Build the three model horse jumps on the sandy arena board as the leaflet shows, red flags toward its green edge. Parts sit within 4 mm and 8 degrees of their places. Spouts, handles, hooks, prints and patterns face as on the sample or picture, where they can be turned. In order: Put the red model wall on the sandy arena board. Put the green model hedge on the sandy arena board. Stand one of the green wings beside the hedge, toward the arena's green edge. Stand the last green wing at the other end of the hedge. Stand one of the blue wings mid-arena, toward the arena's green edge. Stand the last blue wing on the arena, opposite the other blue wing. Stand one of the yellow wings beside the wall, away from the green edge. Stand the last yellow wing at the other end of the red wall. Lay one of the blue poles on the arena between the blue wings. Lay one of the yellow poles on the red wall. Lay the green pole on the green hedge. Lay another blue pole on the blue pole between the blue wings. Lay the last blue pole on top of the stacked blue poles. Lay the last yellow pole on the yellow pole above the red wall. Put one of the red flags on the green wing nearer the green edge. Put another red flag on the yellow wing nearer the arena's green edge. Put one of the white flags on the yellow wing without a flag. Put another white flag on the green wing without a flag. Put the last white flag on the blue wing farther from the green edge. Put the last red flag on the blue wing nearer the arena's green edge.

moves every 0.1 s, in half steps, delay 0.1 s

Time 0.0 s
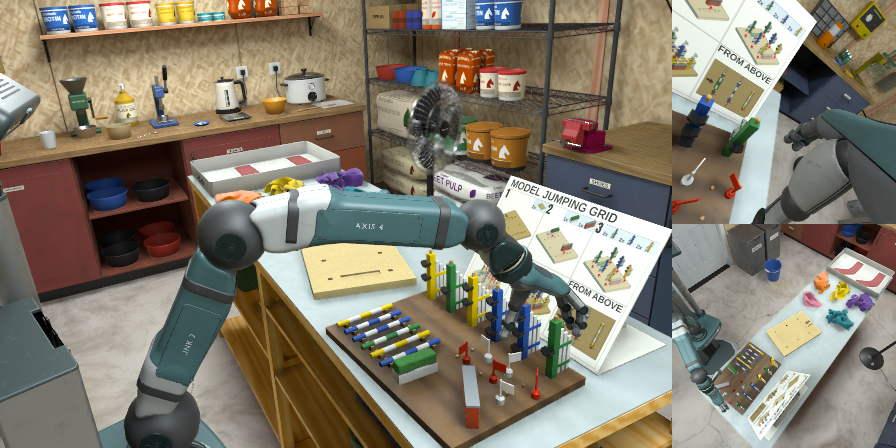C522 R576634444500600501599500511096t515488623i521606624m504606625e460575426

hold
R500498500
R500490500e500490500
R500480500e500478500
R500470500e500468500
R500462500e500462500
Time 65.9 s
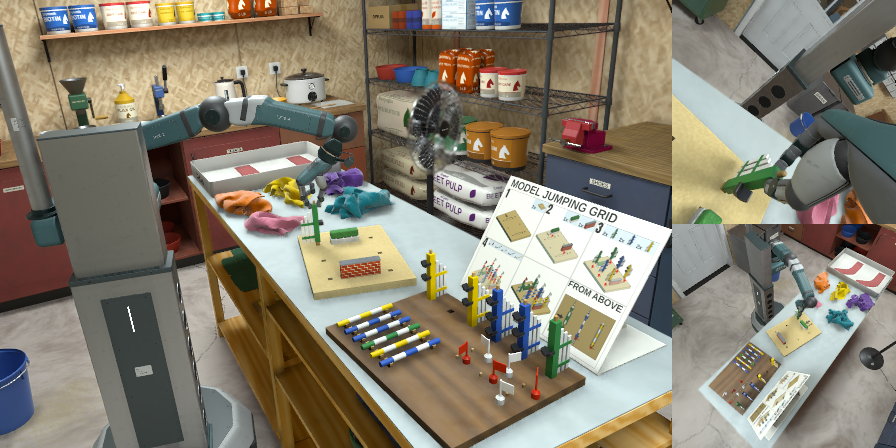C522 R474637624502599514401505484003t515533624i516558625m506545563e413567628

Rt503520493i504481492
R500504500t504529488i505472486
R501508499t504530487i505471485
R501514499i502470484
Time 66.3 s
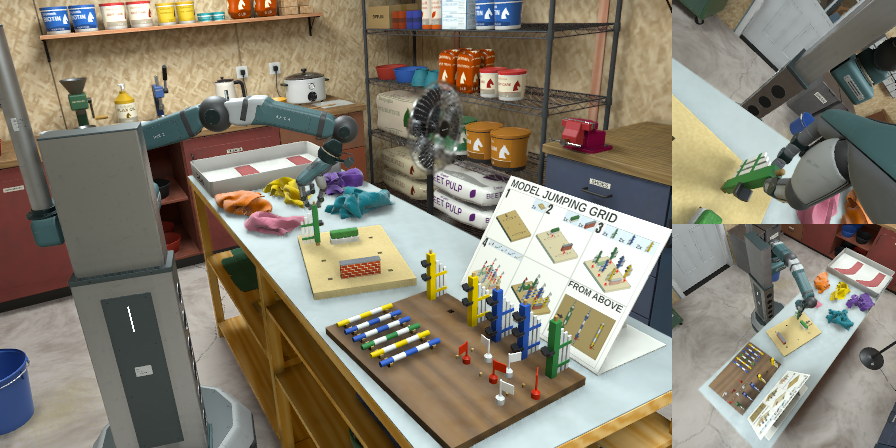C522 R474637624502599514401505484002t516534624i519558625m506545563e413567628

R501520501500498500500
R501526501
R500528500
R500524500
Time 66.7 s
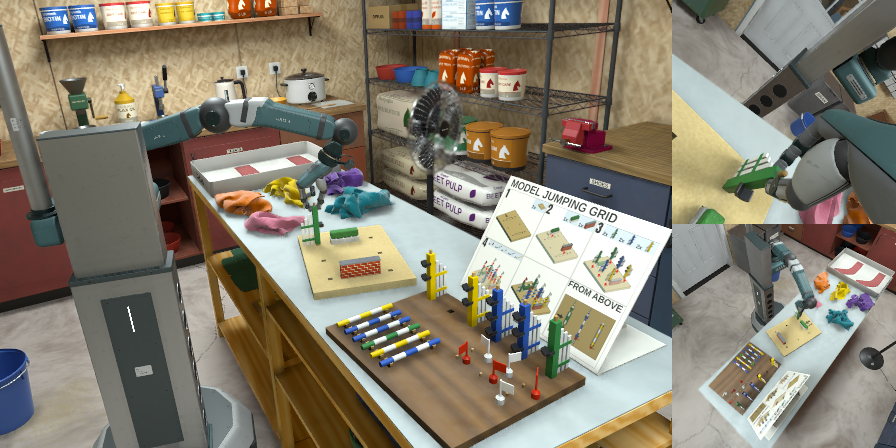C522 R474639624503599514401505483002t514534624i516558625m506545563e413568628

hold
R501508501
R500502500t504523491i504477490
R500500500t501508498i501492498
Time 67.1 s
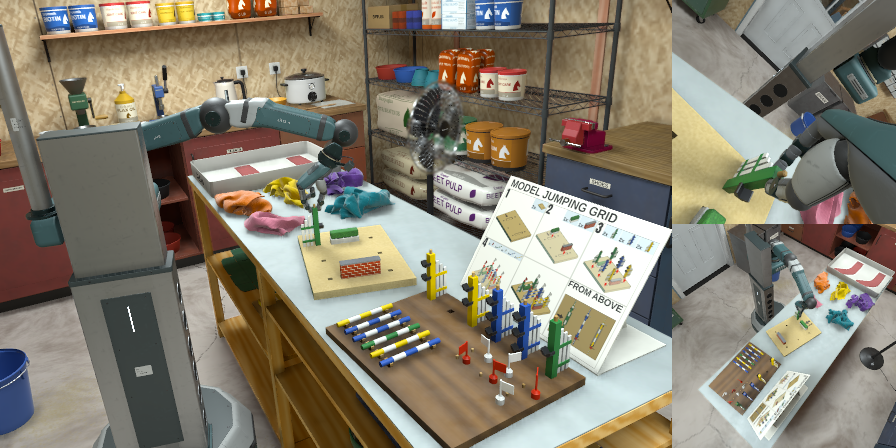C522 R474639624502599514401505484002t514534624i517558625m506545563e413568628

Rt500499500i500501500
R500502500500500500500t500497500i500503500
Rt500496500i500505500
Rt501492500i500509500m500499505
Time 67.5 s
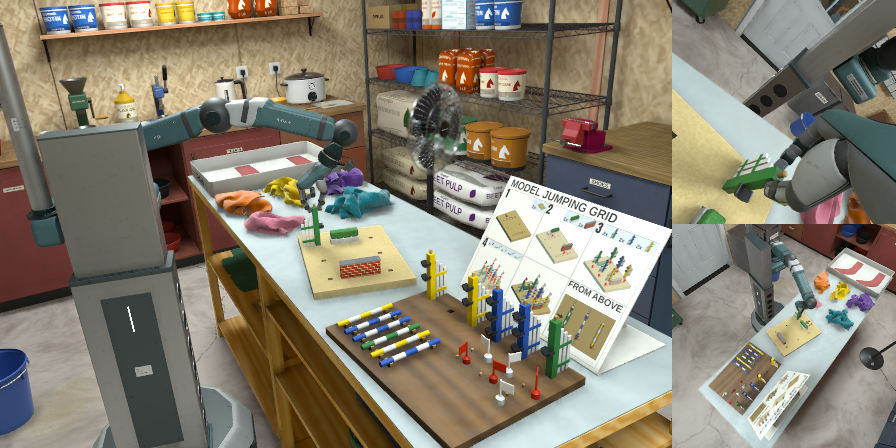C522 R474639624502599514401505484006t514531624i516560625m506545563e413568628

Rt501494500i499508500m500499504
Ri499505500m500499508
Rm500500506
Rm500500503
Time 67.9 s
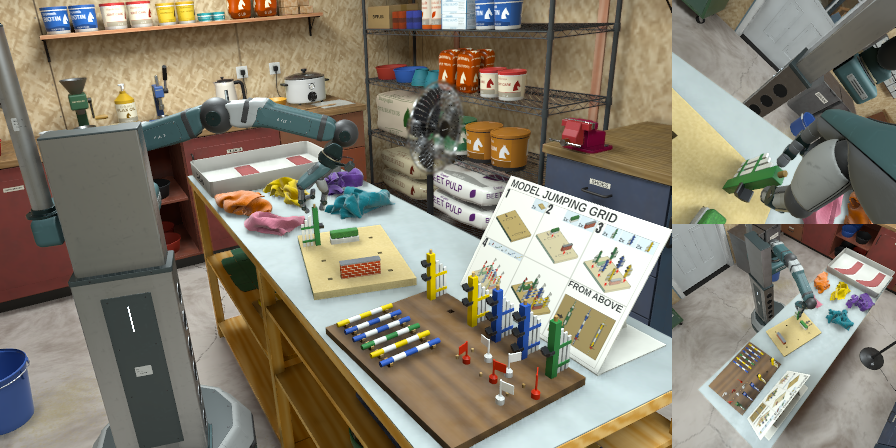C522 R474639624502599514401505484016t515525624i515568625m507543569e413568628

Rm500500502
Rt501500500m500500502
hold
Rm500500502
hold
R500496500
R500474500
R500454503501498499500t500499500i500502500
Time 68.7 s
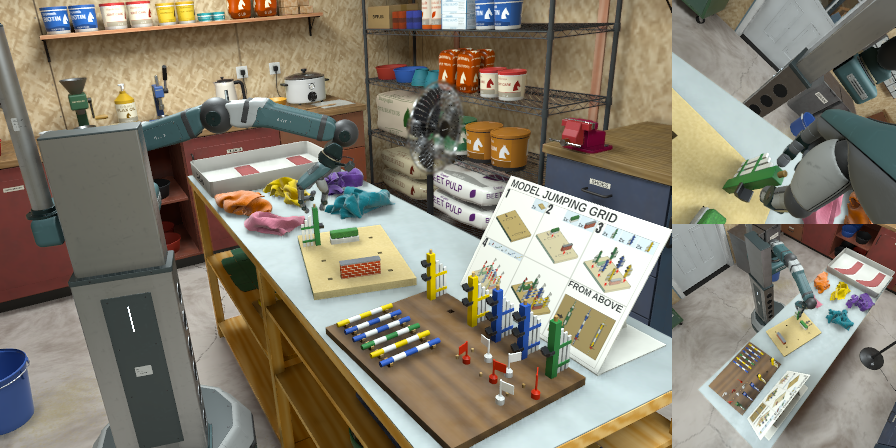C522 R474639624502599514401505484016t515525624i515569625m507543574e413568628

R500450508506490495500
R502460517513478491500
R505476528522460482500t500499500
R506490538528446474500
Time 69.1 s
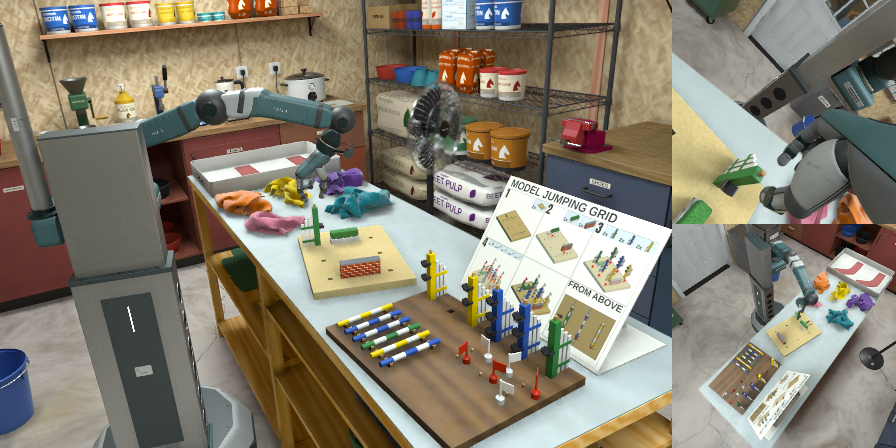C522 R474630626505598519403509476018t515524624i515570625m507543574e411562628

R505496544530436470500
R507498546530432470500
R508500547525430471500
R511502547521428470500
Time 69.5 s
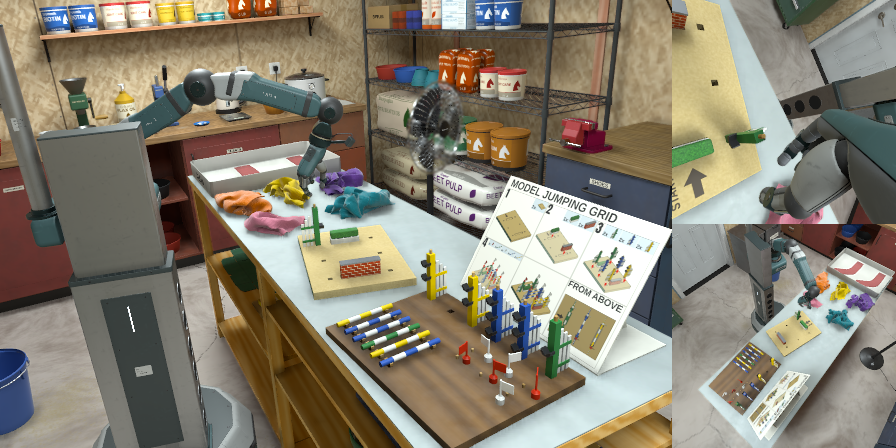C522 R476629636509590543426535442018t515523624i515570625m507543574e404548631

R511500550518428470500
R509500549515426469500
R512500549511426471500
R512500549508424471500
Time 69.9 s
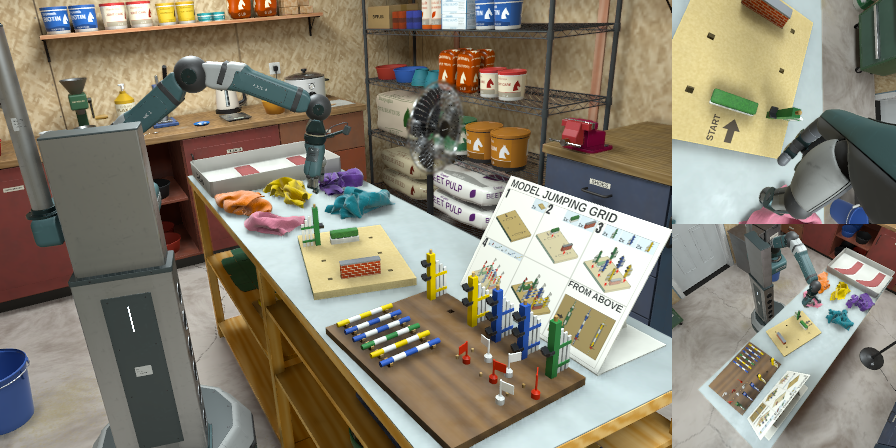C522 R478629647500582558474556421018t515523624i515570625m507543574e398540634

R511500550505426470500
R509498551503426470500
R511498553498426469500
R511498553496424469500
